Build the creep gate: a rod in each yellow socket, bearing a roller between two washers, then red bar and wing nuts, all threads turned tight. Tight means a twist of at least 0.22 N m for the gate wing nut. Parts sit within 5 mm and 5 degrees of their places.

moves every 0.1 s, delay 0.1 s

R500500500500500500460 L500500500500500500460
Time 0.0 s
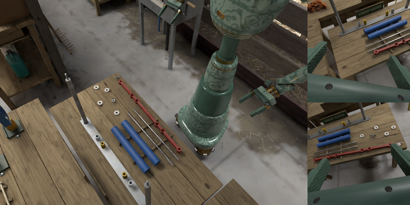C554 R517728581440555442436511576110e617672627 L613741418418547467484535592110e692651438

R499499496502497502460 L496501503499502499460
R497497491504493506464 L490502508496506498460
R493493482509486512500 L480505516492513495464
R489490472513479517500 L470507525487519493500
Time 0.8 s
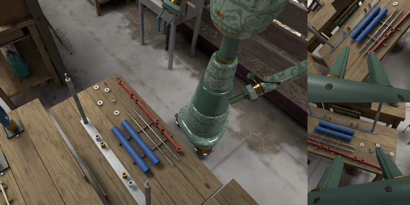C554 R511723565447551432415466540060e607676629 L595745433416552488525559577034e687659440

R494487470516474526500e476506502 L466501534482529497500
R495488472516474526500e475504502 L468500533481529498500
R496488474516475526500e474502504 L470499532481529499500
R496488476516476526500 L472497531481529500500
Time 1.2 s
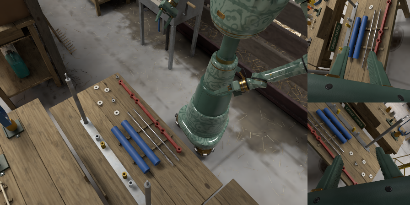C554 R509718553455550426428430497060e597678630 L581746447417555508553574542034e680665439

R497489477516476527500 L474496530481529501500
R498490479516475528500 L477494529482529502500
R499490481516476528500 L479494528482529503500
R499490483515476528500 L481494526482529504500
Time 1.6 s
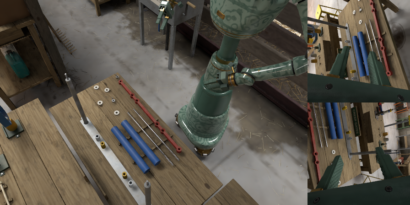C554 R508713543461552424468415458060e586678632 L570744460423559525560580496034e668667433

R499491485515476528500 L483493525482529505500
R498492487515477528500 L485492523482529506500
R499492488515477529500 L486492522482529506500
R499493490515477528500 L488492520482528506500
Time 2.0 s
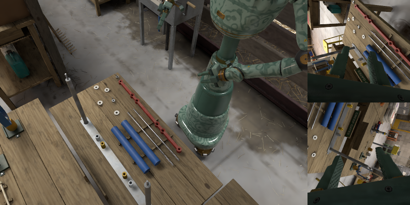C554 R507710537465554423520424438060e575676634 L563742470432562539543577453034e653664425

R499493491516477528500e477493503 L489492519483529507500
R498494493516477529500e478492502 L490492518483529508500
R498494495515477529500e478490504 L491493514483528508500
R497494497515477529500 L493493513483529508500
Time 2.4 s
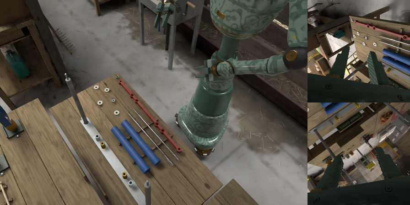C554 R506707533467558425567458439060e565673635 L558739477443567548509563423034e636657419

R497495498516477528500 L494493511483529508500
R496495499516478528500 L495492509483529508500
R496495501516478529500 L496493508483529508500
R496496502516477529500 L496493506483529508500
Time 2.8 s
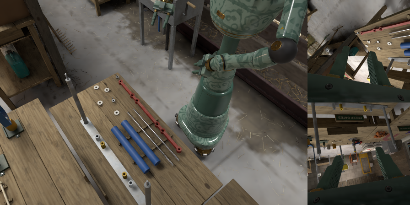C554 R504705533466561428592504461060e556668637 L555736482456573552468541415034e618646417

R495496504517477528500 L497493504484529508500
R494495505517478528500 L497493501484529508500
R493495506517478528500 L498493499484528507500
R492496508518478527500 L498494498485527507500
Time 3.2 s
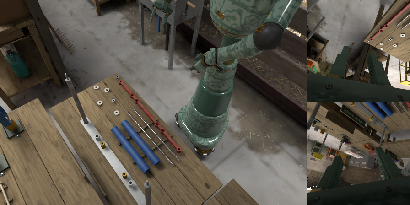C554 R502703534463564432588548498060e548661639 L554733483468581549431516429034e600633420

R491496510519478527500 L499495498488523505500
R491495511519478527500 L500496499491516503500e485486510
R491494511519478527500 L500497499495509502500
R491494512519478527500 L501499500
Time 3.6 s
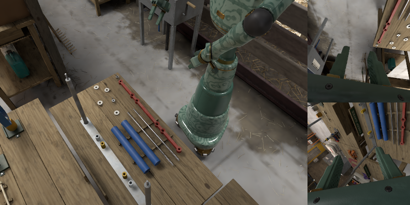C554 R498701538458566438557573539060e542654641 L553731482476586544413501451034e589623426

R490494513520478527500
R489493515521479526500
R488492517521479526500
R487492518522479526500
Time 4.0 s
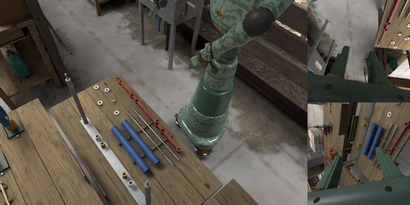C554 R494699544451566444511569572060e538647643 L553731482476586544412500452034e589623426

R487492519523480525500
R488491520524480525500
R488490520524480524500
R488489521524480524500
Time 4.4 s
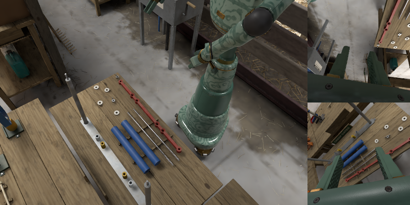C554 R488695552442565450467537587060e537639646 L553731482476586544412500452034e589623426

R490491518520484520500
R492493513515489514500
R495496508509494508500
hold
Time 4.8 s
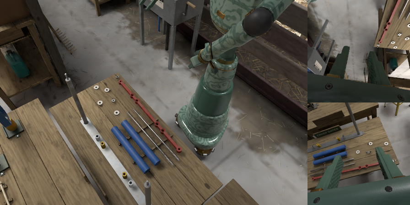C554 R484692559436562455444502583060e537632649 L553731482476586544412500452034e589623426

hold
hold
L500499501
L499500505
L497501512501500502500e505512498
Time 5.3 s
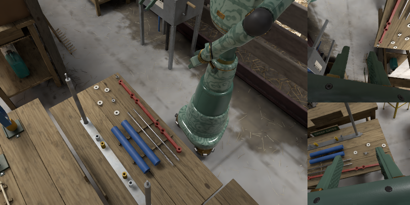C554 R484691559435562455443500582060e537632649 L553731482476586544412500452034e589623426

L495501519502500503500e510521496
L494500523502500503500e514527495
L493499524502500504500e517531496
L492498522e522536496
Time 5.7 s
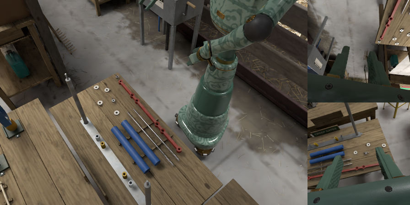C554 R484692559435562455443500582060e537632649 L551731489473585546412498452034e592630425

L492496516501499503500e526536496
L494497509e529536497
L496497500500498500500e533535498
L500498491e535532499
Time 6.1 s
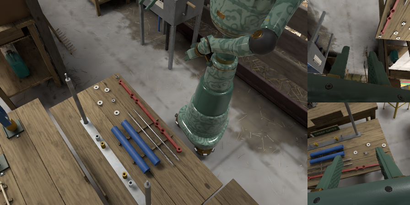C554 R484692559435562455443500582060e537632649 L548731496470583547413496452034e602644424

L504500484499499498500e535528499
L507501480498500498500e533524500
L509501479498501497500e530519501
L509501479499501497500e526514501
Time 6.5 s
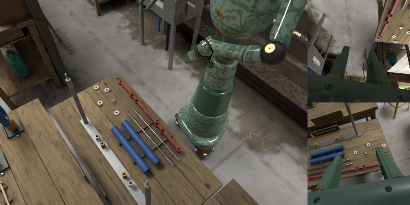C554 R484692559435562455443500582060e537632649 L549731490472585545413498451034e616656423

L509502482e521510501
L507502487499501499500e514506500
L504501493e507503500
L501500498e502501501
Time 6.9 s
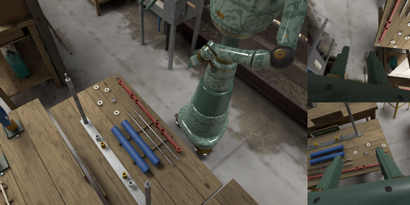C554 R484691559435562455443500582060e537632649 L553731483476586544412500452034e625660424

hold
hold
hold
hold
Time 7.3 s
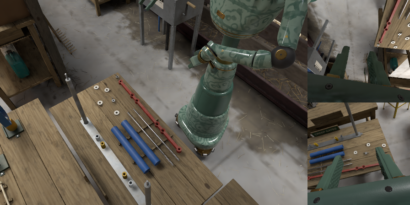C554 R484692559435562455443500582060e537632649 L553731482476587544412500452034e626661424

B502500501
B505499501
B508499502
B511498503
B514498505
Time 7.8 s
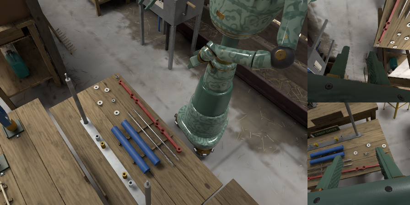C554 R483691558435561455443500582060e535632648 L552731482476587544412499452034e624661423

B517497505
B520497506
B522496506
B524496507
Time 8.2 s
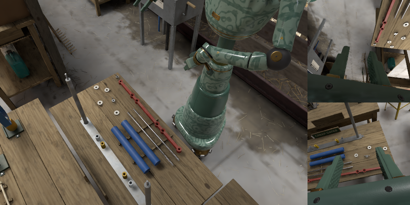C554 R476691554436562454442500581060e527632645 L546731478475587543413499451034e619661421

B526496508
B529496509
B530496509
B531495509
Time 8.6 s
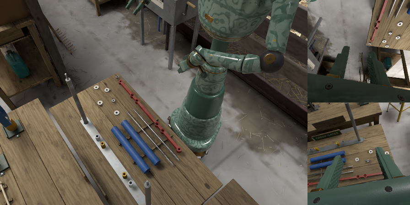C554 R465691547437562453440500580060e514632639 L537731473474587543414499449034e612661417

B532495509
B533495509
B533495510
B533495510
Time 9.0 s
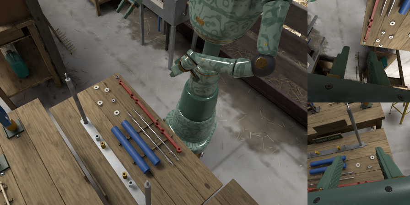C554 R452692538438562451438500578060e499632631 L526731466473587542416500446034e602661413

B533495510
B533495509
B532495510
B532495509
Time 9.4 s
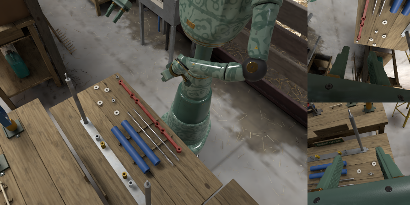C554 R439692529440562449436500577060e483632623 L515731458472587541417500444034e593661407

B530495509
B529496508
B527496508
B525496507
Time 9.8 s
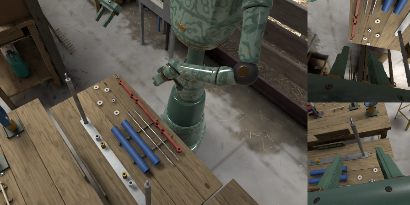C554 R427692519441562448434500575060e469632615 L505731451471587540419500442034e584661402

B523496507
B520497506
B518497506
B515498505
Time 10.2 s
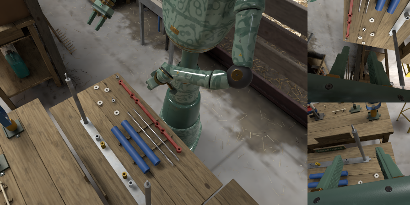C554 R418692512442562447432500573060e458632609 L497731446470587540420500440034e578661398

B512498504
B509499502
B507499502
hold
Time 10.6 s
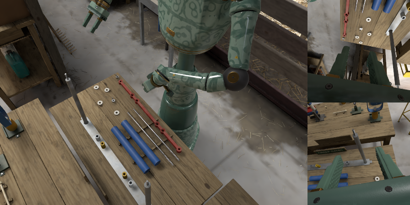C554 R413692508443562446431500573060e452632605 L494731442469587540420500439034e574661396

hold
hold
hold
R501501500 L501501500
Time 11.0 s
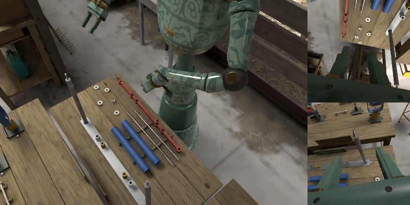C554 R413692507443562446431500573060e451632604 L493731442469587539421500439034e574661396

R500505500e500506500 L500505500e500506500
R500511500e500511500 L500511500e500512500
R500516500e500517500 L500516500e500517500
R500519500e500520500 L500519500e500520500
